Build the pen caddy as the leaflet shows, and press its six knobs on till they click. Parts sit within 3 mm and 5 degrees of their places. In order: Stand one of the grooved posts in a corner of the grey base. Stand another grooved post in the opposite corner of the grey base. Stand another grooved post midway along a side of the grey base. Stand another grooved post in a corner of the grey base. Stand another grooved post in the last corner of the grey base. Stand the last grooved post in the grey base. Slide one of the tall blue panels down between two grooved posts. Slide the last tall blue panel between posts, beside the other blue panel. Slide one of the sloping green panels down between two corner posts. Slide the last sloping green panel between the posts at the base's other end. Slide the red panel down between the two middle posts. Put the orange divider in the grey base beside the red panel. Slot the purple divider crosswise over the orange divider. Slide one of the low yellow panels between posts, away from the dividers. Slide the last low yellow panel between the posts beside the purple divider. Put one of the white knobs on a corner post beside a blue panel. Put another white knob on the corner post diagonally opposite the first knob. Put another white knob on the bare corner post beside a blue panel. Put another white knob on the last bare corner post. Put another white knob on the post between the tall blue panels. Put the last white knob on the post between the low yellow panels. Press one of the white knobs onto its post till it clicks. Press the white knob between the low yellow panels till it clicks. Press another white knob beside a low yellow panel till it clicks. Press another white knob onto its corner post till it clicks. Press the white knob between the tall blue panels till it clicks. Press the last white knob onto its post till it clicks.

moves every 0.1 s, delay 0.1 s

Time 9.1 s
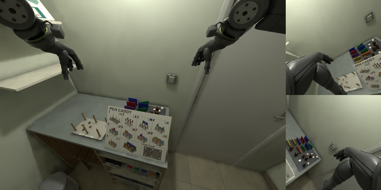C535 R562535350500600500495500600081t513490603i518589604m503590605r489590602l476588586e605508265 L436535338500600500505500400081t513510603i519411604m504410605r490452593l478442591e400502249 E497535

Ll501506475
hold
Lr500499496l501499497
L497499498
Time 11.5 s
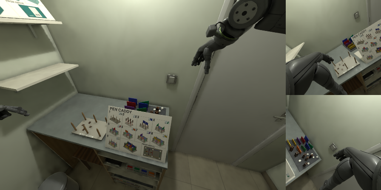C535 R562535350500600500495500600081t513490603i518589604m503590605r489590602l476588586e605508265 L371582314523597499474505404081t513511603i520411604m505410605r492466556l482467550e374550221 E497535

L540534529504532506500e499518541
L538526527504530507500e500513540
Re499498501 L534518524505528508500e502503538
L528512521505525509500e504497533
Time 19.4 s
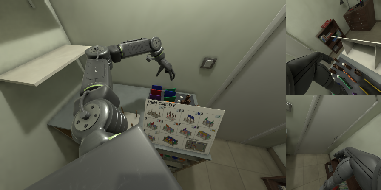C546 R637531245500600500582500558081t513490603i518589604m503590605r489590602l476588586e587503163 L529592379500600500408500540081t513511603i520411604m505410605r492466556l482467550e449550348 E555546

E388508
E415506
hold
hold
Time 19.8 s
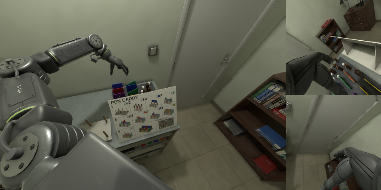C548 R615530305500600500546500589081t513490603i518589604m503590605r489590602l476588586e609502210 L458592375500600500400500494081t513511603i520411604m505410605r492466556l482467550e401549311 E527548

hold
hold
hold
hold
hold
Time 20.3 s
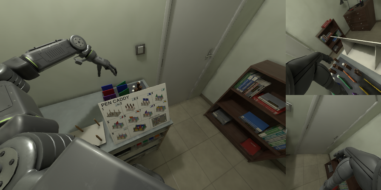C549 R609530314500600500539500592081t513490603i518589604m503590605r489590602l476588586e610502218 L447592371500600500401500486081t513511603i520411604m505410605r492466556l482467550e395549303 E523549

L503506497500503500500t500496501i500507501m500504500
L506515496500508500500t500490501i500513501m500510500
L511528494500514500500t500489501i500514501m500512500
L514537493500518500500t500487500i500512500m500512500
L517545492500522500500t500488500i500511500m500512500
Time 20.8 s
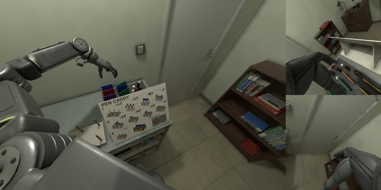C549 R609530314500600500539500592081t513490603i518589604m503590605r489590602l476588586e610502219 L449596371500600500400500493069t513502605i520423605m505419605r492466556l482467550e396549304 E523549

L518548491500523500500t500488500i500511500m500512500
L519550491501524500500t500493500i500505500m500511500
L519551490501524500500t500495500i500504500m500505500e524511524
L519551490500525500500t500496500m500503500
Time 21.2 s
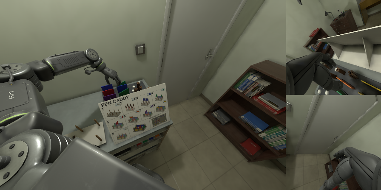C549 R609530314500600500539500592081t513490603i518589604m503590605r489590602l476588586e610502218 L454611368500600500402500518043t513489605i520435606m505433605r492466556l482467550e402552310 E523549

L518550490500524500500t499500500
L516550491500522500500t501487498i500507499m500508498r500500499l500500499
L514548493500518500500t500499500i501500500m500501500r500501500l501500500
L509541495501512500500t500499500i500499500r500501500
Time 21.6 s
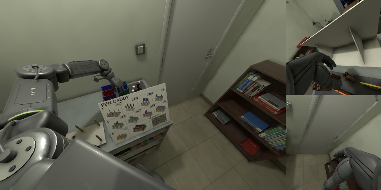C549 R609530314500600500539500592081t513490603i518589604m503590605r489590602l476588586e610502218 L460628366500600500410500544036t513486604i520437605m505437605r492466555l482467550e410557317 E523549

L505532497r500500501
L501520497
L500510498500501500500t500501500r500499500
hold
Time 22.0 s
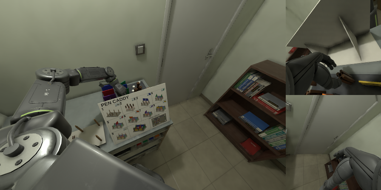C549 R609530313500600500539500592081t513490603i518589604m503590605r489590602l476588586e610502218 L462640365500600500415500553035t513484604i520437605m505437605r492467556l483467550e416563320 E523549

L500500499
hold
hold
L500503498
L500508498501500500500
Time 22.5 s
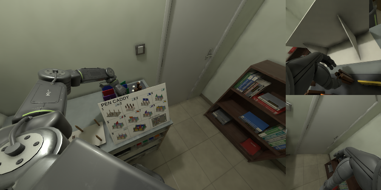C549 R609530314500600500539500592081t513490603i518589604m503590605r489590602l476588586e610502218 L462641365500600500416500554035t513485604i520437605m505437605r492466556l483467550e416564321 E523549

L500513498e508505505
L500516499
L500515499
L500511499
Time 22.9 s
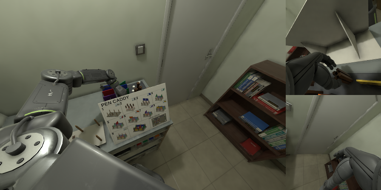C549 R609530314500600500539500592081t513490603i518589604m503590605r489590602l476588586e610502218 L462645365500600500416500554035t513485604i520437605m505437605r492466556l483467550e418565321 E523549

L500506498
hold
hold
hold
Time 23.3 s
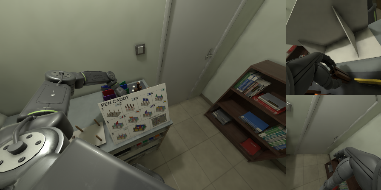C549 R609530314500600500539500592081t513490603i518589604m503590605r489590602l476588586e610502218 L462648365500600500416500554035t513485604i520437605m505437605r492466556l483467550e419567321 E523549

Lt500497500i500503500m500503500
L500500499t500495500i500505500m500505500
Li500505500m500505500
Lt500496500i500505500m500505500
Lt500496500i500505500m500505500
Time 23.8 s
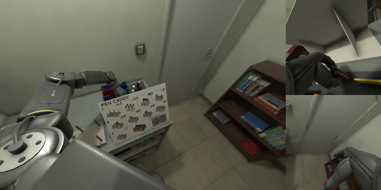C549 R609530314500600500539500592081t513490603i518589604m503590605r489590602l476588586e610502218 L462648365500600500416500554028t513481604i520441605m505441605r492466556l483467550e419567321 E523549

Li500505500m500505500
Lt500496500i500505500m500505500
Lt500498499i500501499m500501499
L500500499t501492498i500503499m500503498r500500499l500500499
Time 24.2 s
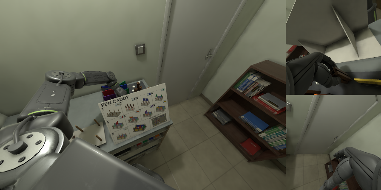C549 R609530314500600500539500592081t513490603i518589604m503590605r489590602l476588586e610502218 L462648365500600500416500554021t513479605i520445606m505445606r492466556l483467550e419567321 E523549

Lt501486496i499505498m500505497r500500497l500500498
Lt501484496i499507498m500506498
Li499508498m499507498l500500498
Lt501486496r500500498l500500498
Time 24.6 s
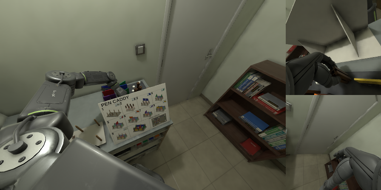C549 R609530314500600500539500592081t513490603i518589604m503590605r489590602l476588586e610502218 L462648365500600500416500554019t513477604i520445605m506445605r492466554l482467548e419567321 E523549

Lr500500498
Lr500500498l500500498
L500499499
L500497499r500500498l500499498
L500488499
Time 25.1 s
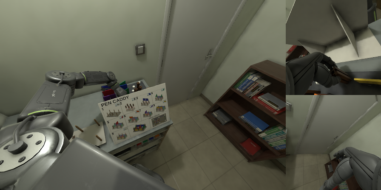C549 R609530314500600500539500592081t513490603i518589604m503590605r489590602l476588586e610502218 L462648365500600500416500554019t513477604i520445605m505446605r492466551l482467546e419567321 E523549

L499477498
L494464495500498500500m500507497r500499498l500499498
L486455490500494500500
L473455482500487500500
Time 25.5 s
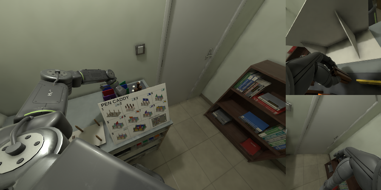C549 R609530314500600500539500592081t513490603i518589604m503590605r489590602l476588586e610502218 L462643364500600501415500553019t513477604i520445605m505446605r492466549l482466544e416564320 E523549

L460460475500482500500
L451466470499478500500r499499499
L447469468499476499500
L446470468499475499500
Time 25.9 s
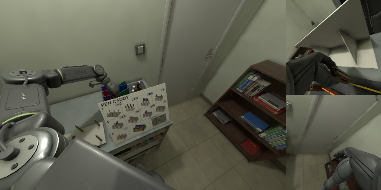C549 R609530313500600500539500592081t513490603i518589604m503590605r489590602l476588586e610502218 L451629358499600501408499538019t513477604i520446605m505446605r492465548l482465543e400557308 E523549

L446471468500474500500
L447471467500474500500e467501432
L448471467499475500500e472505430
L455474464499475500500
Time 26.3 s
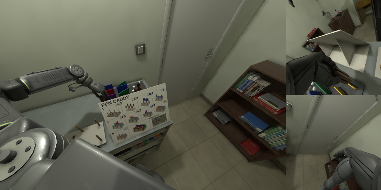C549 R609530314500600500539500592081t513490603i518589604m503590605r489590602l476588586e610502219 L433620348500600501400500510019t513477604i520446605m505446605r491465547l482465543e385555287 E523549

L466478460499475500500
L484484453500475500500
L500491449500476500500
L510502452500479500500
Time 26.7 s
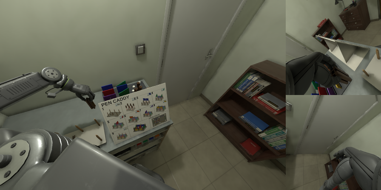C548 R609530314500600500539500592081t513490603i518589604m503590605r489590602l476588586e610502219 L421612336500600501402500481019t513477604i520446605m505446605r491465547l482465543e379557264 E523549

L514511460499483499500
L511519474499490499500
L506521487
L502516495
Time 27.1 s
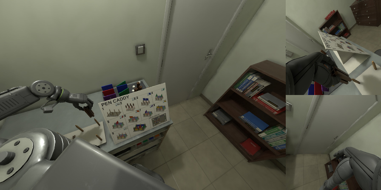C548 R609530314500600500539500592081t513490603i518589604m503590605r489590602l476588586e610502220 L424614323500600500408500461019t513477604i520446605m505446605r491465547l482465543e379556248 E523549

hold
hold
hold
hold
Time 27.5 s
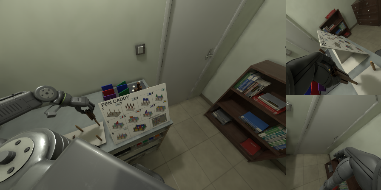C549 R609530314500600500539500592081t513490603i518589604m503590605r489590602l476588586e610502219 L425619322500600500408500460019t513477604i520446605m505446605r491465547l482465543e379556247 E523549

L500502499
L499506500e500504502
L499509500e500505502
L499512500
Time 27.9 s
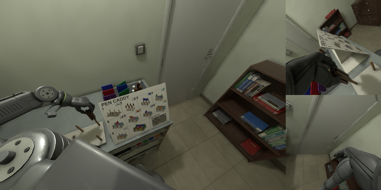C548 R609530314500600500539500592081t513490603i518589604m503590605r489590602l476588586e610502219 L425619322500600500408500460019t513477604i520446605m505446605r491465547l482465543e379556248 E523549

L500518499
L500526498
L500535498
L500540499500500500500
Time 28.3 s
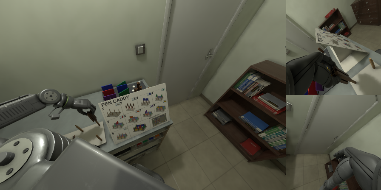C548 R609530314500600500539500592081t513490603i518589604m503590605r489590602l476588586e610502219 L424625322500600500408500460019t513477604i520446605m505446605r491465547l482465543e379558249 E523549

L500543499
L500543499
L500536499
L499527498e501508511
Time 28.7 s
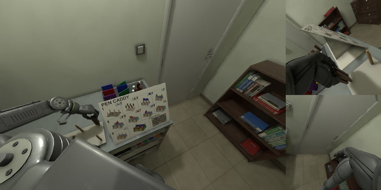C548 R609530314500600500539500592081t513490603i518589604m503590605r489590602l476588586e610502219 L425639322501600500408500461019t513477604i520446605m505446605r491465547l482465543e379559255 E523549

L500515498
hold
hold
hold
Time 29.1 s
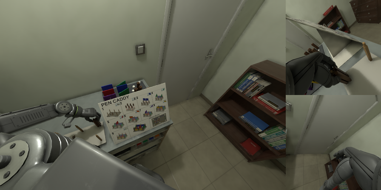C548 R609530314500600500539500592081t513490603i518589604m503590605r489590602l476588586e610502219 L424646322500600500408500460019t513477604i520446605m505446605r491465547l482465543e379561258 E523549

hold
Lt500493499i499504499m500503499
L500499499t501500500i500501500m500501500
Lt500501500i500499500m500499500
L500498499t500501500i500498500m500498500
L500490498t500502500i500498500m500498500
L500480499t500502500i500497500m500497500
L502467502t500506500i500493500m500493500r500500502l500500501
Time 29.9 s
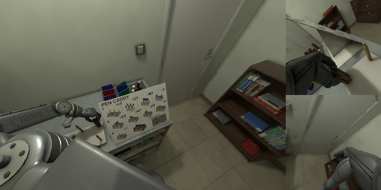C548 R609530314500600500539500592081t513490603i518589604m503590605r489590602l476588586e610502219 L424645322500600500408500460023t513479604i520443606m505443605r491465547l482465543e379561258 E523549

L505460508t500505500r500501503l500502505
L512465523r501503504l500501504
L518477538r500501505l500501502
L524488552l501501502
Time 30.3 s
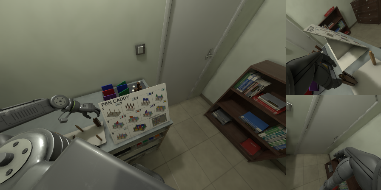C548 R609530314500600500539500592081t513490603i518589604m503590605r489590602l476588586e610502219 L426634325500600500408500460035t513484604i520437606m505437605r491466550l481467546e379559257 E523549

L526495559r500499503l501501502
L528498562r500500502l501500503
L530499561r500500502l500500502
L532499558
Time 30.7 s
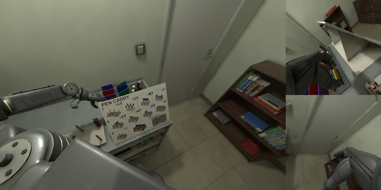C549 R609530314500600500539500592081t513490603i518589604m503590605r489590602l476588586e610502219 L434631343500600499408500461036t513485604i520436606m505437605r492466554l482467549e382557275 E523549

L536499554
L541500547e532494558
L546502541e535492554
L552503534
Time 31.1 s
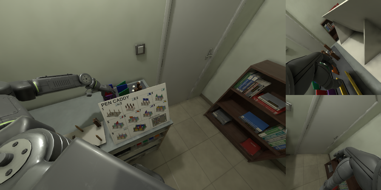C549 R609530314500600500539500592081t513490603i518589604m503590605r489590602l476588586e610502219 L445631361500600499408500461036t513485604i520436606m505437605r491466555l482467550e390556296 E523549

L557504528
L562504522501499500500
L564506517
L558510513501499500500
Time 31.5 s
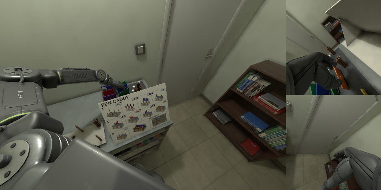C549 R609530314500600500539500592081t513490603i518589604m503590605r489590602l476588586e610502218 L462633372500600499408500460036t513485604i520436606m505436605r491466556l482467550e403554311 E523549

L548515510
L531520506
L515521502
L505516499501500500500
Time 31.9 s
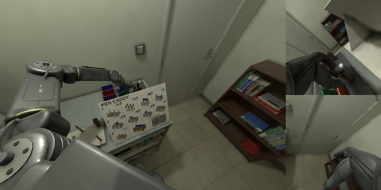C549 R609530314500600500539500592081t513490603i518589604m503590605r489590602l476588586e610502218 L479637376500600499408500460036t513485604i520436606m505436605r491466556l482467550e415556320 E523549

hold
hold
hold
hold
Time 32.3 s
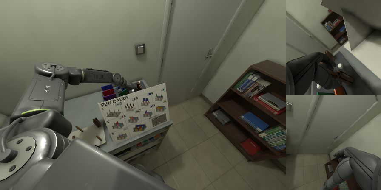C549 R609530313500600500539500592081t513490603i518589604m503590605r489590602l476588586e610502218 L480641376500600500408500460036t513485604i520436606m505436605r491466556l482467550e417558321 E523549

L500504498
L501509498500499500500
L501514498
L500516499
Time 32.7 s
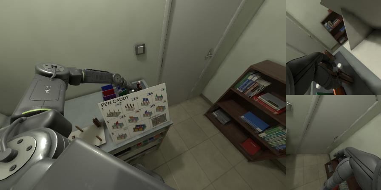C549 R609530314500600500539500592081t513490603i518589604m503590605r489590602l476588586e610502218 L480643376500600500409500460036t513485604i520436606m505436605r491466556l482467550e417559322 E523549

L500515499e507509503
L500511499e507505503
L500506499e505502502
L500502498e502503501
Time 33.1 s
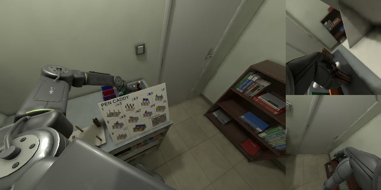C549 R609530314500600500539500592081t513490603i518589604m503590605r489590602l476588586e610502218 L481648376500600500409500459036t513485604i520436606m505436605r491466556l482467550e419561322 E523549

Le502501501
hold
L500499499
hold
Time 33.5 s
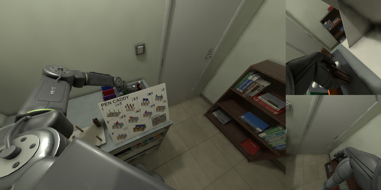C549 R609530314500600500539500592081t513490603i518589604m503590605r489590602l476588586e610502218 L481649376500600500409500459036t513485604i520436606m505436605r491466556l482467550e419562322 E523549

hold
Lt500495500i500506500m500505500
L500500499
Li500506500m500505500
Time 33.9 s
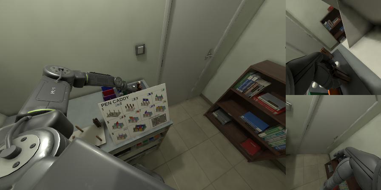C549 R609531314500600500539500592081t513490603i518589604m503590605r489590602l476588586e610502218 L481649376500600500409500459032t513483604i520439606m505439605r491466556l482467550e419562322 E523549

Lt500496500i500506500m500505500
Lt500496500i500506500m500505500
Lt500496500i500506500m500505500
Lt500501500i500501500m500505500
